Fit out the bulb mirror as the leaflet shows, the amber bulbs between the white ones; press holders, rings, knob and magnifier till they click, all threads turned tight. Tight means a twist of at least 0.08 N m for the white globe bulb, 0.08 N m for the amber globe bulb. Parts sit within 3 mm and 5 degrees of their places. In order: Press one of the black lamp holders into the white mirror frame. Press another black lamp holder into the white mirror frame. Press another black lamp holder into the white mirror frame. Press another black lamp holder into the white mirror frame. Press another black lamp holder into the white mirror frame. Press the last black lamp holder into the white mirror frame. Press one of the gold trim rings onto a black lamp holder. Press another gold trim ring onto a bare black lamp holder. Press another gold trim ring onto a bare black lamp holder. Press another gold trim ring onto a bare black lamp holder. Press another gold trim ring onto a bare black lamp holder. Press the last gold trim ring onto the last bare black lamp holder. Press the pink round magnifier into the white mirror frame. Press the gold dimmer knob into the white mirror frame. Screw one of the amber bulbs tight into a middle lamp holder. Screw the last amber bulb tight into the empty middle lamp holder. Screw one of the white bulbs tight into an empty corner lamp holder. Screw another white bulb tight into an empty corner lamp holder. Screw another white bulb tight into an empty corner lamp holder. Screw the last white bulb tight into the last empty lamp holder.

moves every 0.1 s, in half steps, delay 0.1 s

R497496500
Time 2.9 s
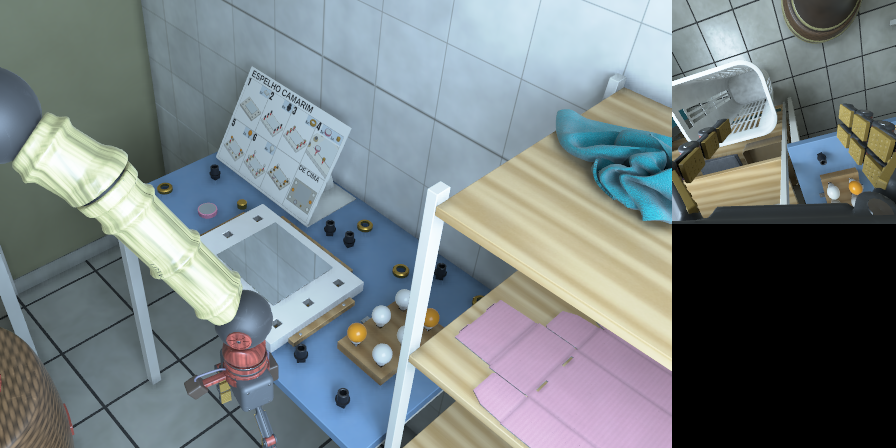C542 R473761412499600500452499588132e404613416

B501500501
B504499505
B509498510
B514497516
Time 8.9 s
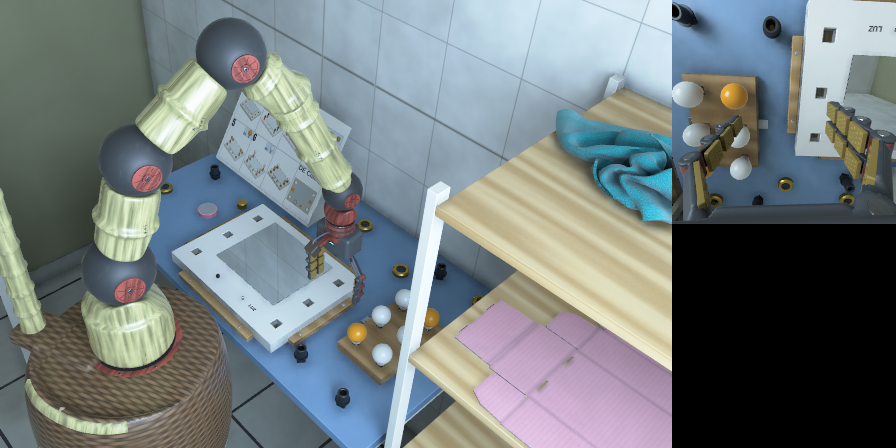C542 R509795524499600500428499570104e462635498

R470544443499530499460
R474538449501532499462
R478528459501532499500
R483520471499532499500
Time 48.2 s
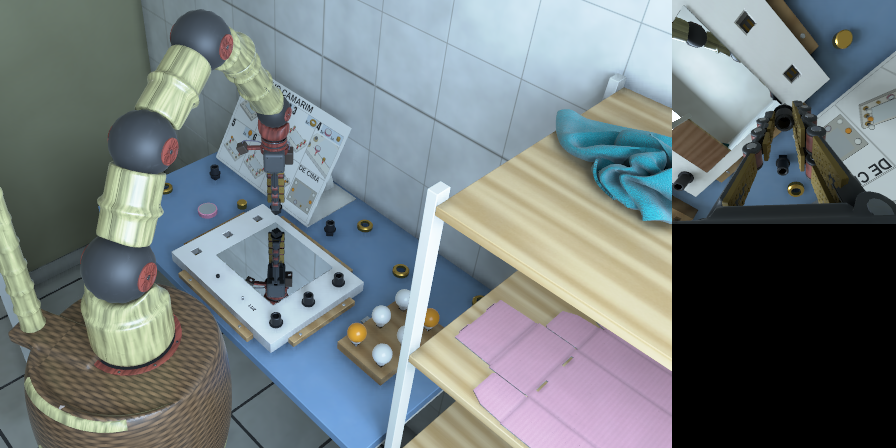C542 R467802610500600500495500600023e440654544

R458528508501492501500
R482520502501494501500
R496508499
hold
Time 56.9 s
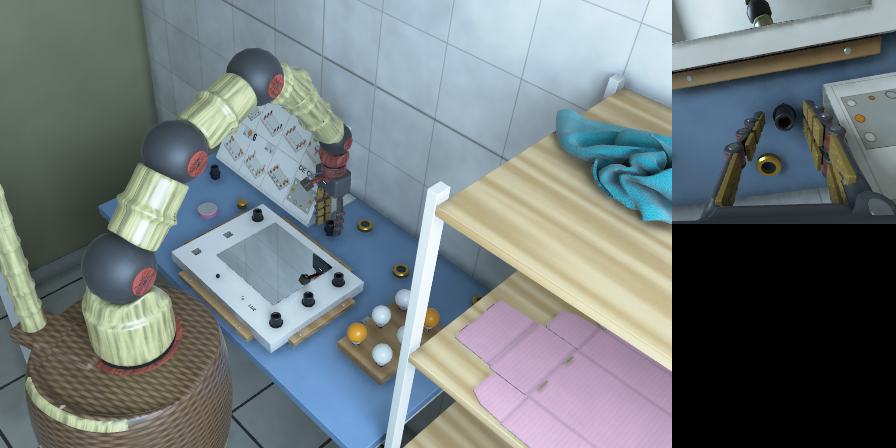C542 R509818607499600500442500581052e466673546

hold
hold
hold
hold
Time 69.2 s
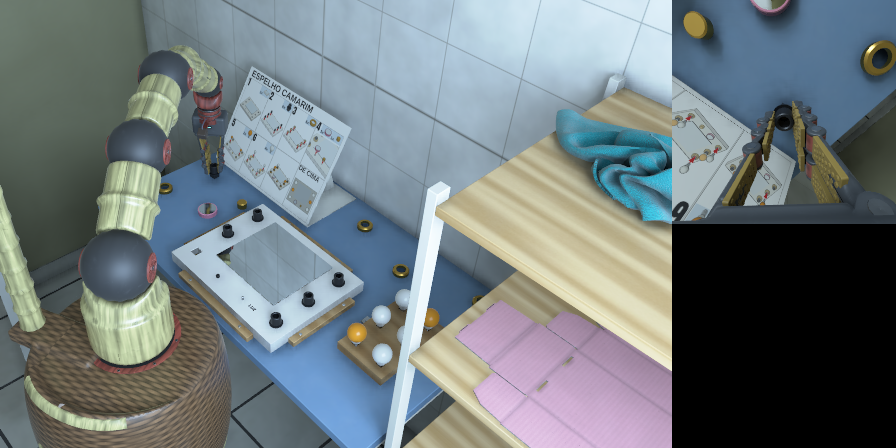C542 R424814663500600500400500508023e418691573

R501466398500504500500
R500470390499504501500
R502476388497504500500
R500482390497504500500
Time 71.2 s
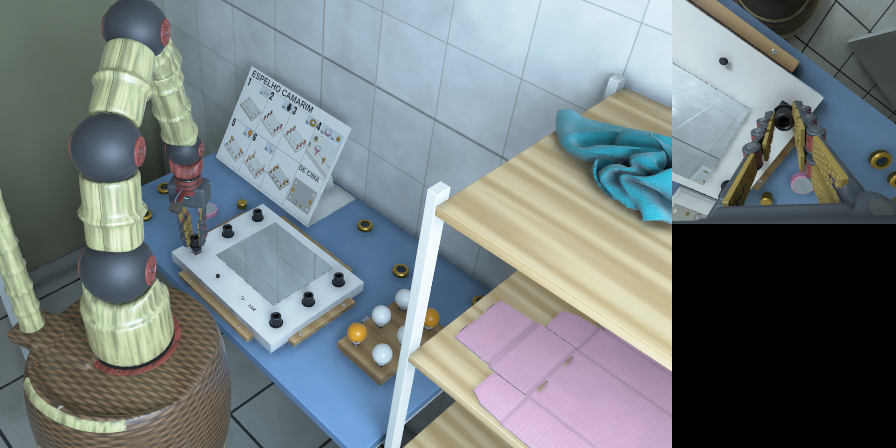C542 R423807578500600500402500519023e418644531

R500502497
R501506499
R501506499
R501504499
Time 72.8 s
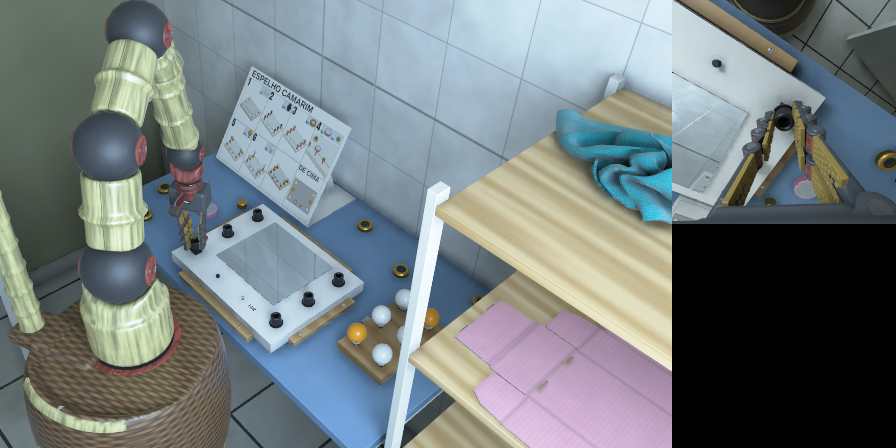C542 R423811578500600500402500522023e419646534

hold
hold
R501506496
R501512496
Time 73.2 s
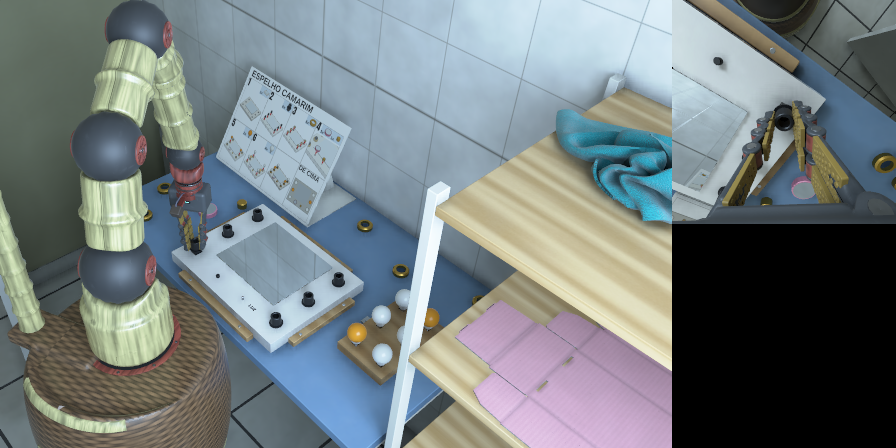C542 R423811578500600500402500519023e419647534

R501514496
R501510496
R501510496
R501510496
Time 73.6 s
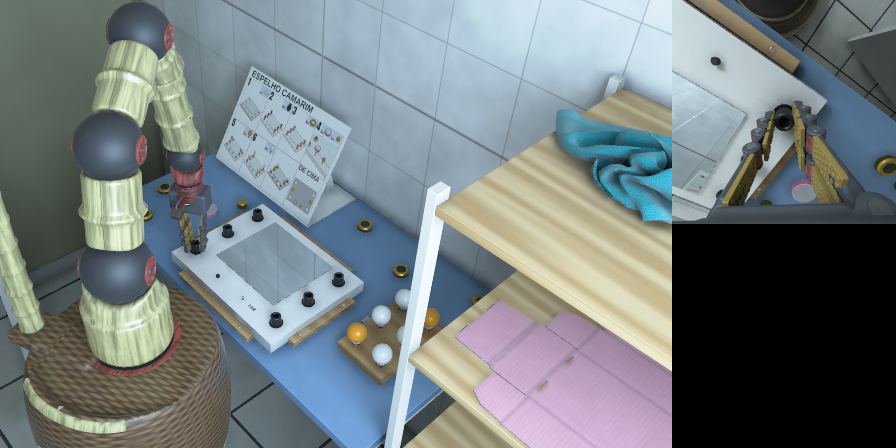C542 R423813578500600500402500519023e419648535

R501508496
hold
R501502496
R501498496
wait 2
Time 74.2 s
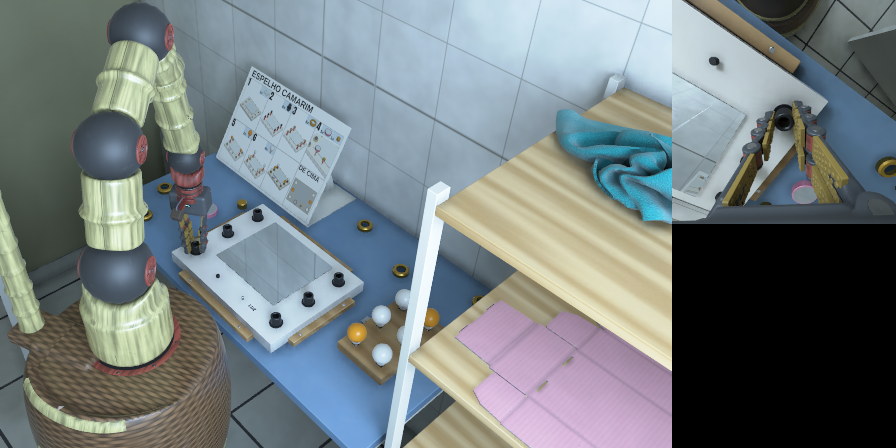C542 R423814578500600500402500519023e419648536

R501498496500500500515
hold
hold
hold
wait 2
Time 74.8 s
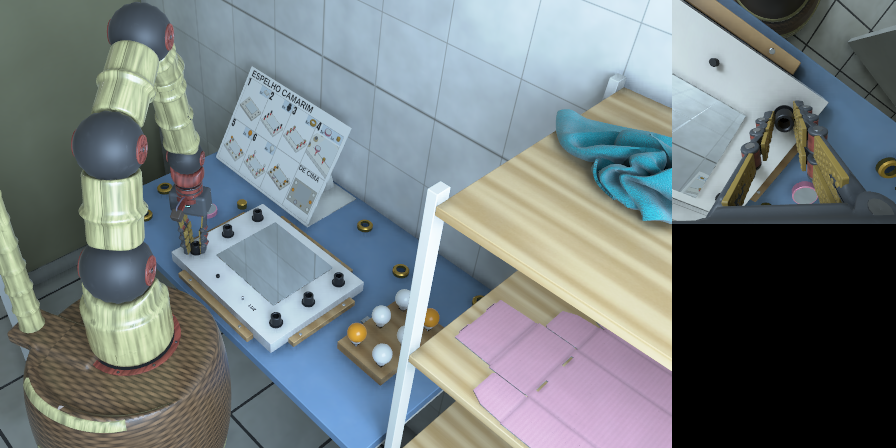C542 R423814577500600500402500519028e419648535

hold
hold
hold
hold
R500476497500500500526
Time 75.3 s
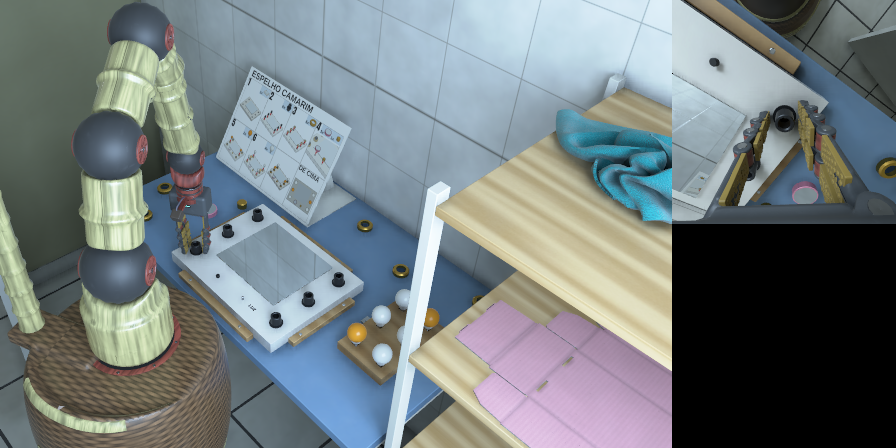C542 R423814578500600500402500519038e419648536

R497456500
R481456518
R458470537
R438484560
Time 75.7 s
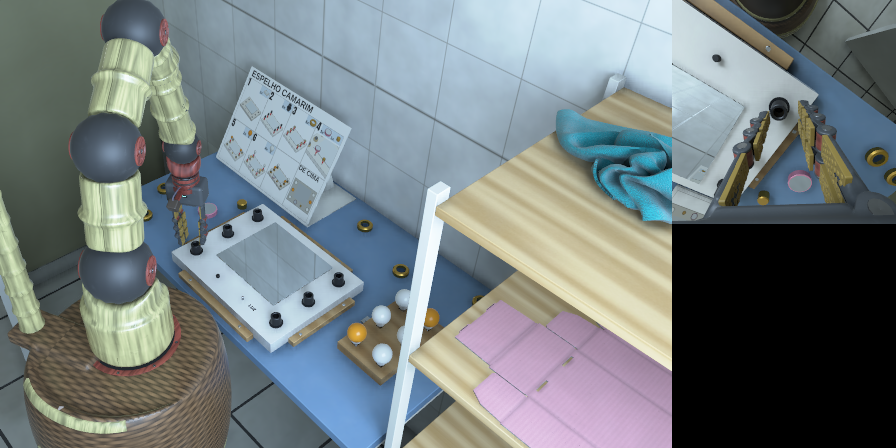C542 R420807580500600500402500519041e417644532

R427494571
R421502574
R421504574
R423504573
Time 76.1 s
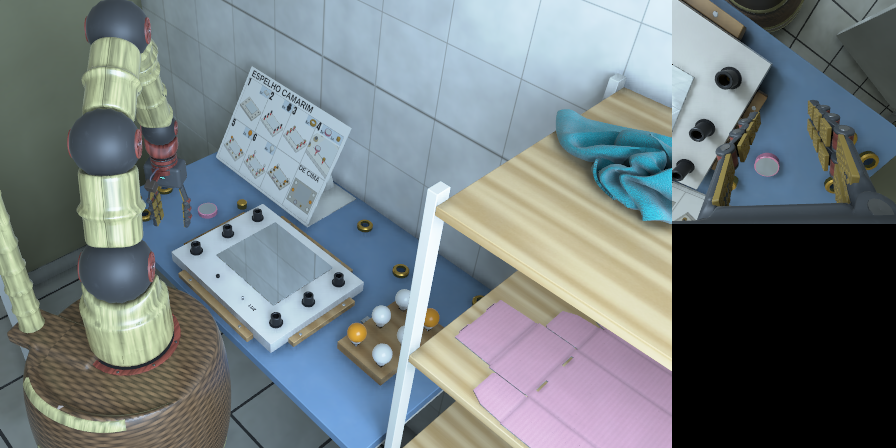C542 R404806596501600499402501519064e409648538

R424506572
R425508570
R429508566
R446506551
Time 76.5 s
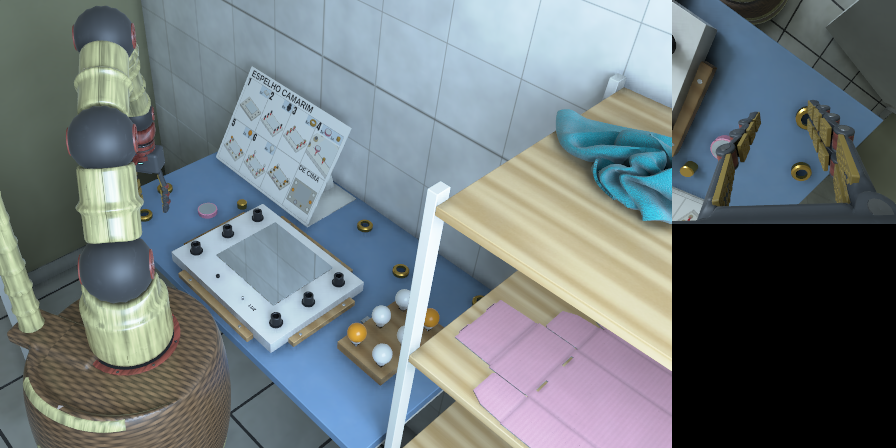C542 R388809612501600499402501519064e399656547

R465504533
R484500515
hold
hold
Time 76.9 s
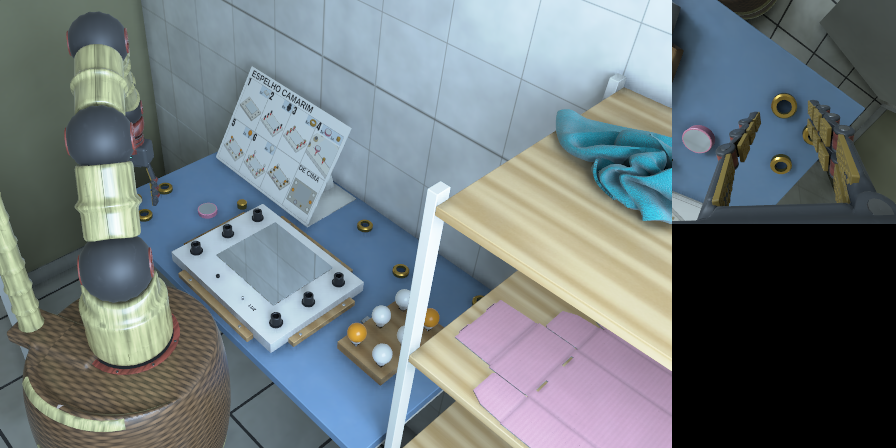C542 R381810619500600499402500519064e395661551

hold
R501514499
R501530499
R501542496
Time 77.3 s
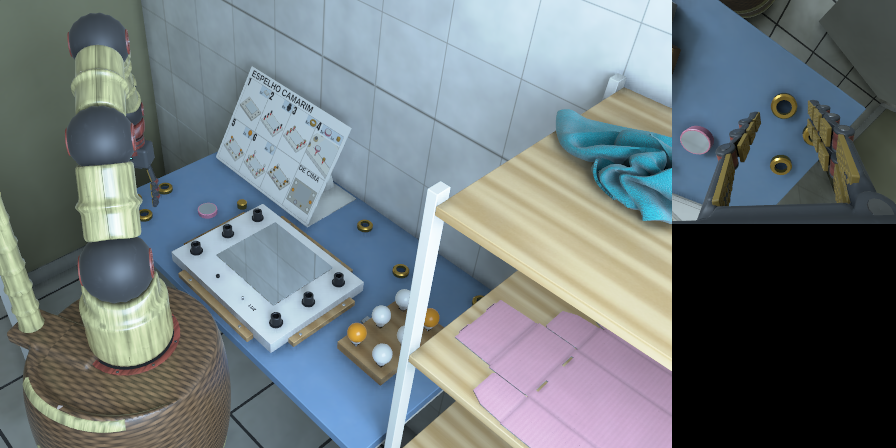C542 R381812619500600500402500519064e395662552

R500542497
R501536496
R501524496
R503508497
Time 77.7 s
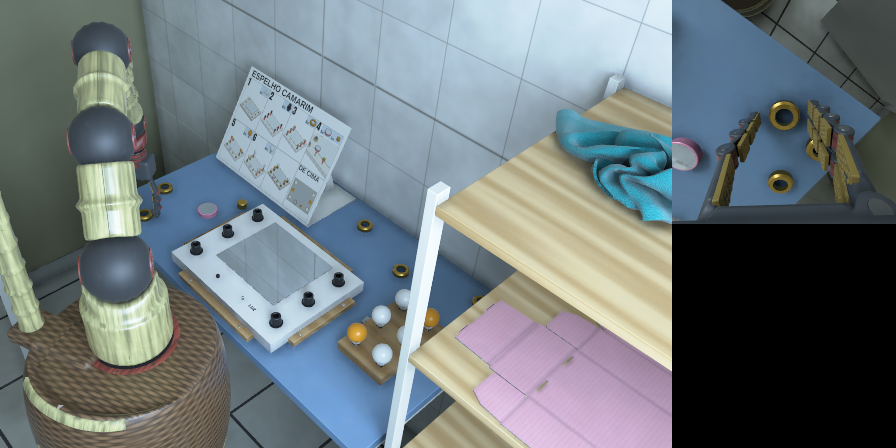C542 R381821619500600500402500519064e394668556

hold
R501496499
hold
hold
hold
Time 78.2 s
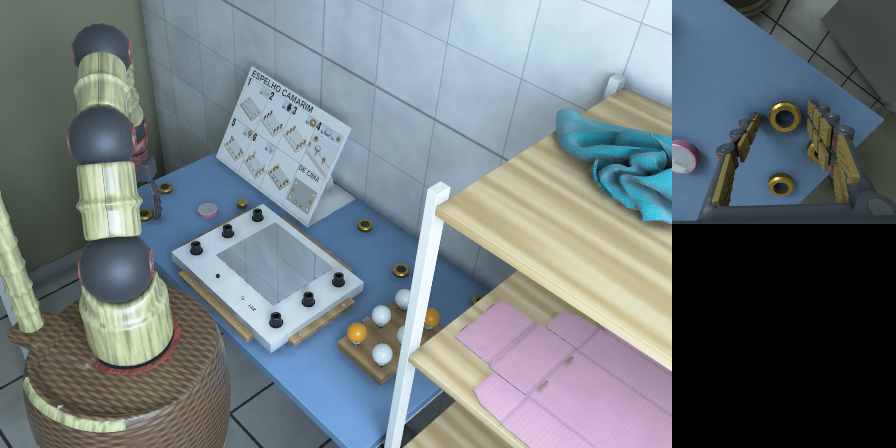C542 R381822619500600500402500519064e394669556

R501496496500500500469
hold
hold
hold
hold
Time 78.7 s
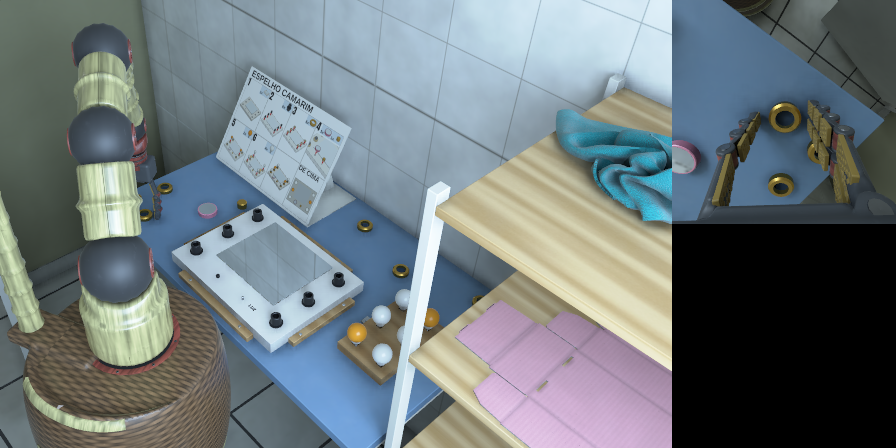C542 R381822619500600500402500519063e394669556

hold
hold
hold
hold
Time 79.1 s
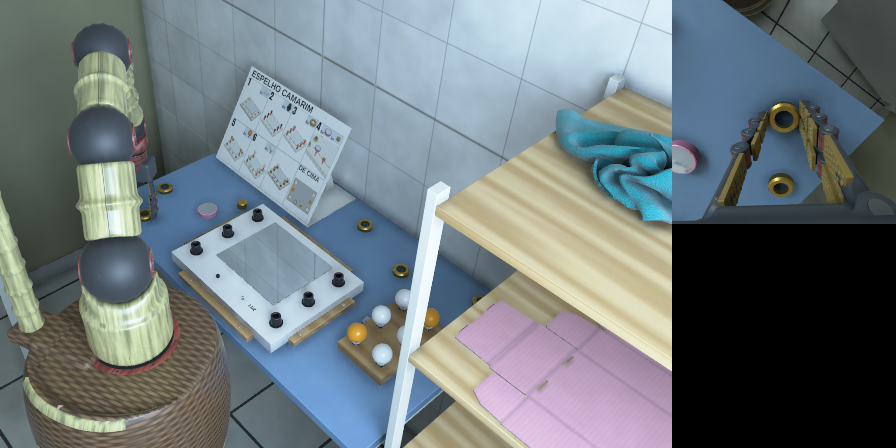C542 R381822619500600500402500519042e394669556

hold
hold
hold
R504486496
R509468490
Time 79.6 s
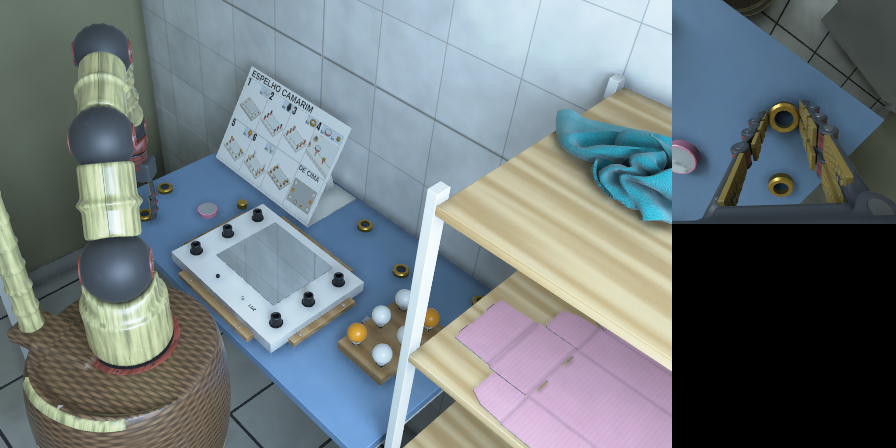C542 R381822619500600500402500519042e394669556

R527454473
R550448451
R565452435
R573458429
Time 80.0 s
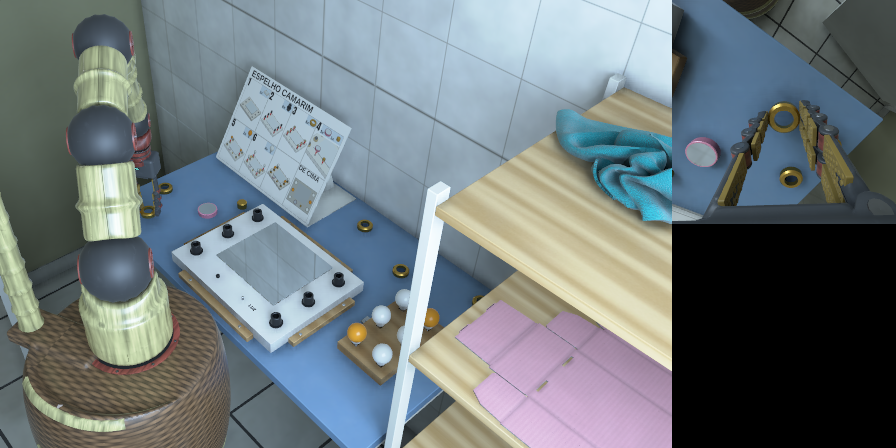C542 R387815614500600500402500519042e398661550

R574466427
R574468427
R576472426
R577474424
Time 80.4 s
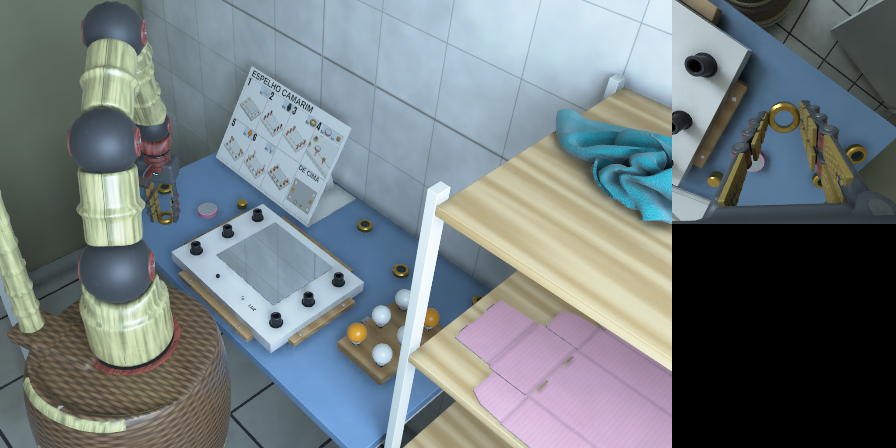C542 R402807598499600501402499519042e407650540

R576480426
R572488427
R558500442
R536514463
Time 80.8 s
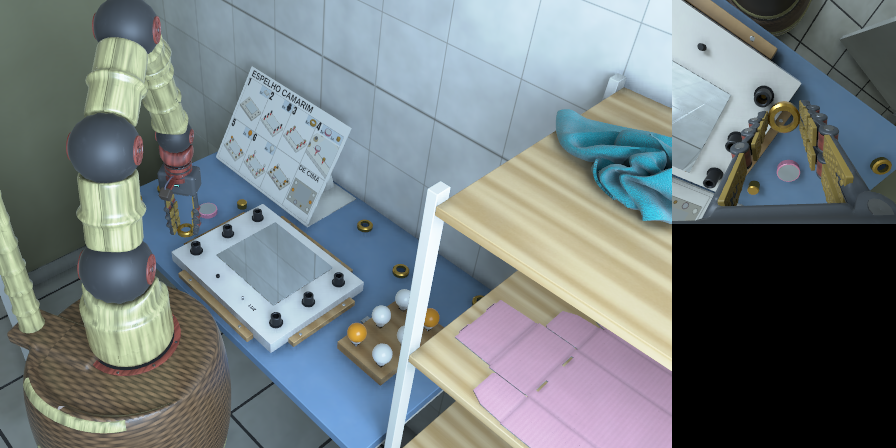C542 R418803582499600501402499519042e416643530

R518518484
R505508494
hold
hold
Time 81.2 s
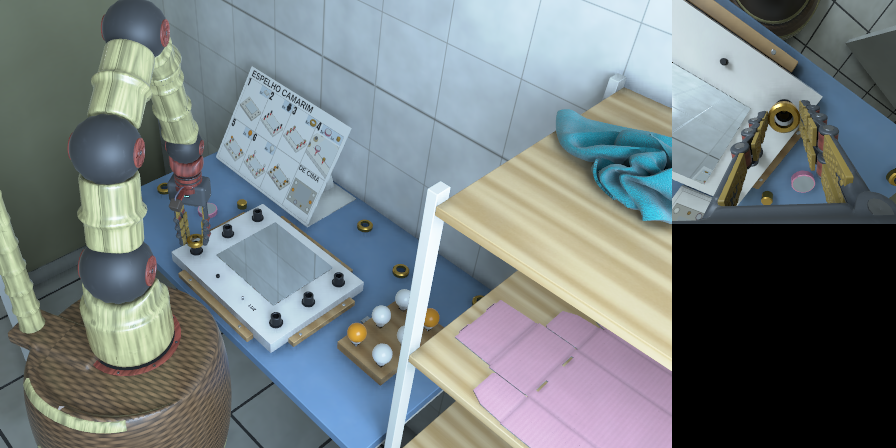C542 R423806578500600500402500519042e418644530

R501496496
R503498497
R501502499
R500506497
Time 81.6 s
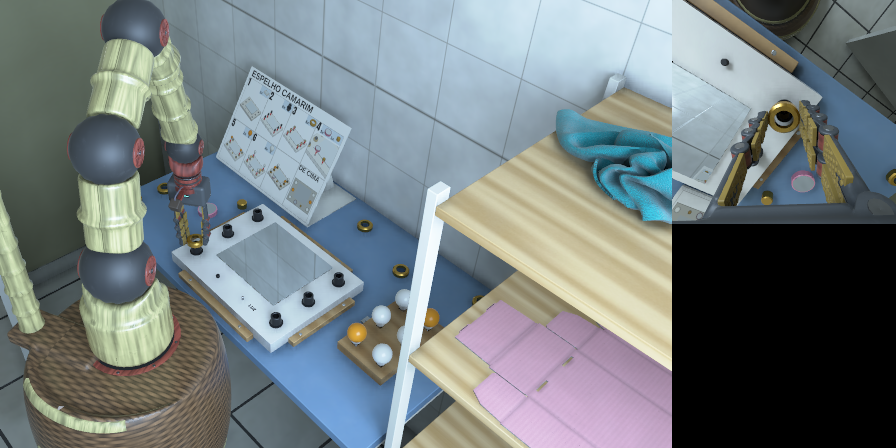C542 R423806577500600500402500519042e418643530

R500506497
R500506497
R500506497
R501506496
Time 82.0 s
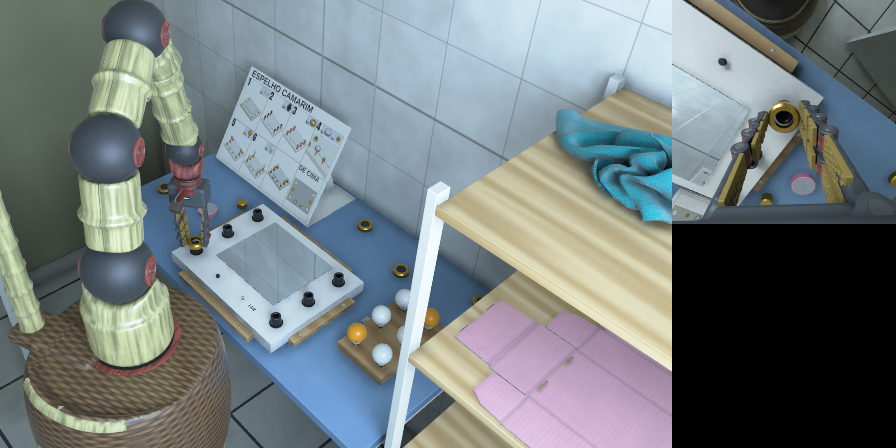C542 R423808578500600500402500519042e418645531

R503504497
R501502499
R500500497
hold
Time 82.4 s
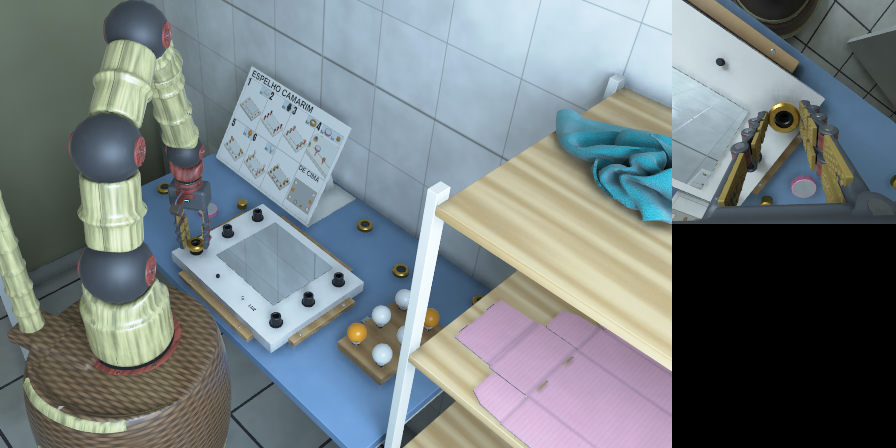C542 R423810578500600500402500519042e418646532

hold
hold
R503504497
R503512497
R500516497
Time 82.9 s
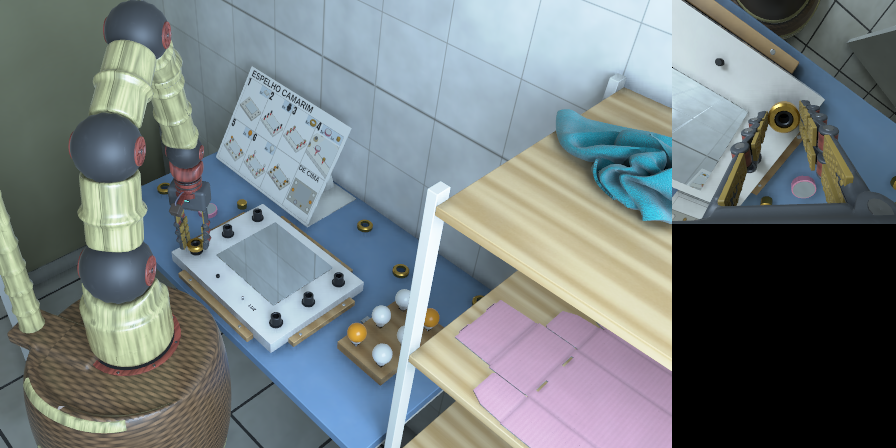C542 R423810578500600500402500519042e418646533

R500514497
R501512499
R501510499
R501508496
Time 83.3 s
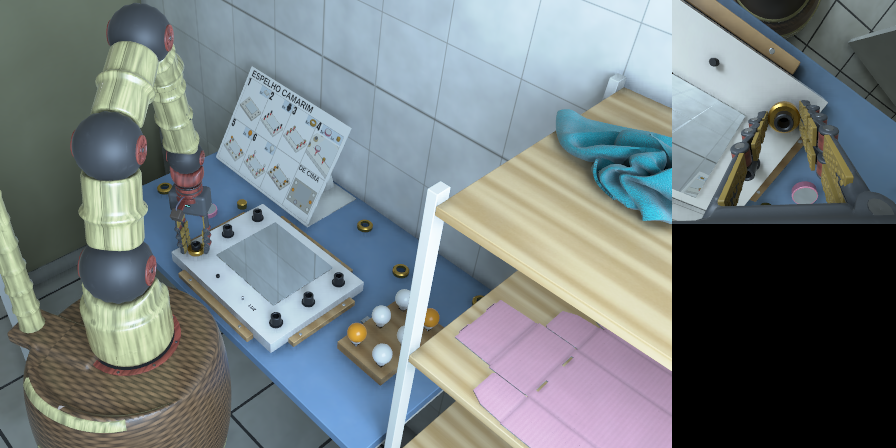C542 R423814578500600500402500519042e419649535

R501512496
hold
hold
R501504496
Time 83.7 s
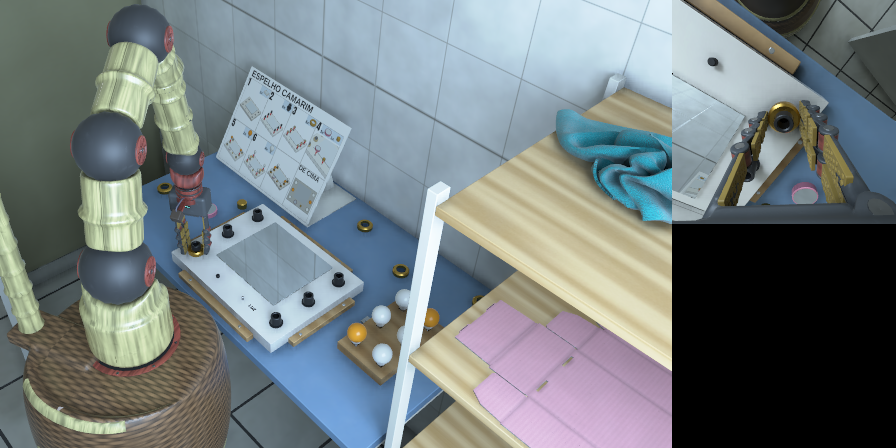C542 R423814578500600500402500519042e419649536

R501500496
R501498496
hold
hold
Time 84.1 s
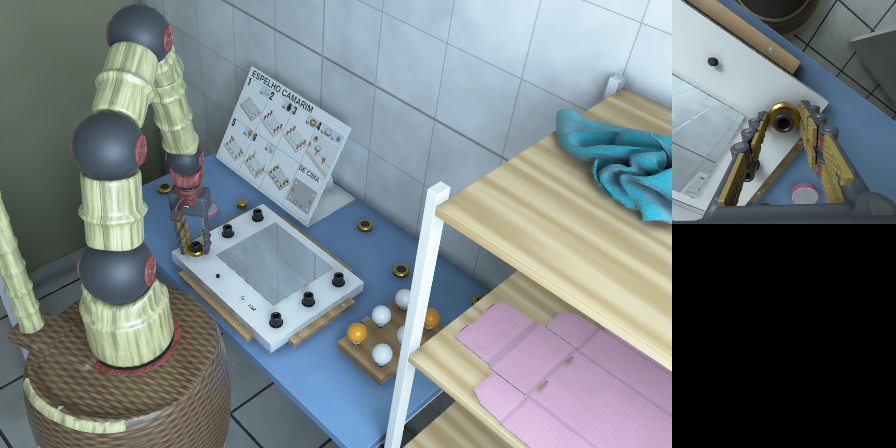C542 R423814578500600500402500519042e418649536

R501498496501500501512
hold
hold
hold
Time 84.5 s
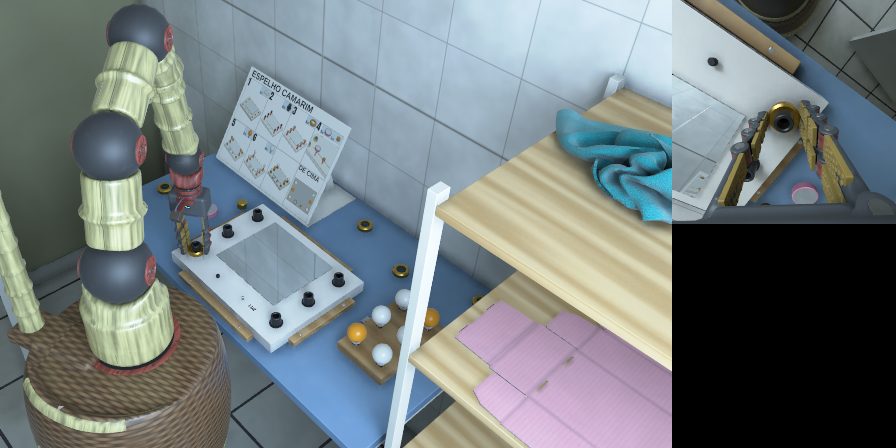C542 R423814578500600500402500519042e418649535

hold
hold
hold
hold
hold
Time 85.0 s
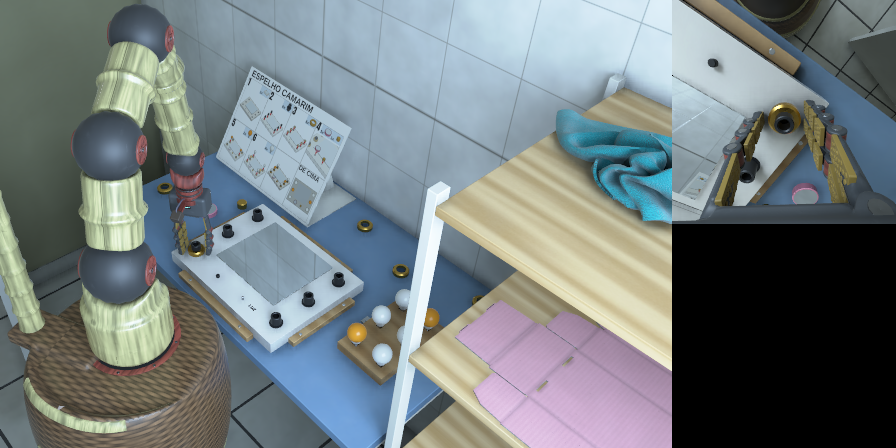C542 R423815577500600500402500519054e419649535

hold
R501476499500500500510
R499456501
R485454513
R469466528
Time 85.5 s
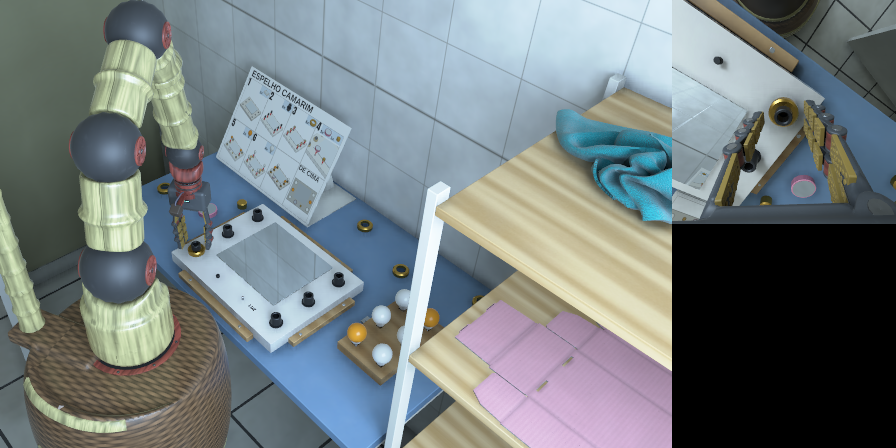C542 R423809578500600501402500519055e418646533

R450478552
R437484572
R430492577
R429494576
